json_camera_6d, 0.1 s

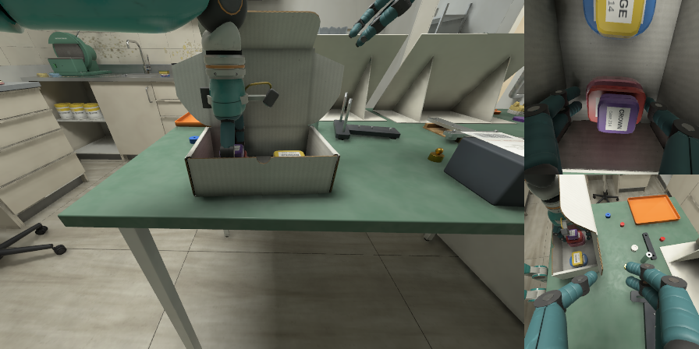R 192 -264 354, -65 56 51, 15 -57 81, 40, tips 0 -29 145, 12 28 146, -12 28 146. L -56 -27 372, 0 85 53, 4 53 -85, 86, tips 0 52 145, 12 -52 146, -12 -51 146. Base. Head 0 32. Camera 200, 0 -85 -52
{"right": {"position": [0.192, -0.264, 0.354], "rotation": [-0.747, -0.602, -0.283, 0.150, -0.567, 0.810], "gripper": 0.040, "thumb": [0.000, -0.029, 0.145], "index": [0.012, 0.028, 0.146], "middle": [-0.012, 0.028, 0.146]}, "left": {"position": [-0.056, -0.027, 0.372], "rotation": [0.999, -0.017, 0.034, 0.038, 0.527, -0.849], "gripper": 0.086, "thumb": [0.000, 0.052, 0.145], "index": [0.012, -0.052, 0.146], "middle": [-0.012, -0.051, 0.146]}, "base": [0.000, 0.000, 0.000], "head": [-0.002, 0.550]}

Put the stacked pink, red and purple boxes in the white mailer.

{"right": {"position": [0.192, -0.265, 0.353], "rotation": [-0.746, -0.602, -0.284, 0.150, -0.568, 0.809], "gripper": 0.039, "thumb": [0.000, -0.029, 0.145], "index": [0.012, 0.028, 0.146], "middle": [-0.012, 0.028, 0.146]}, "left": {"position": [-0.056, -0.048, 0.357], "rotation": [0.999, -0.017, 0.034, 0.038, 0.541, -0.840], "gripper": 0.084, "thumb": [0.000, 0.050, 0.145], "index": [0.012, -0.050, 0.146], "middle": [-0.012, -0.051, 0.147]}, "base": [0.000, 0.000, 0.000], "head": [0.000, 0.550]}
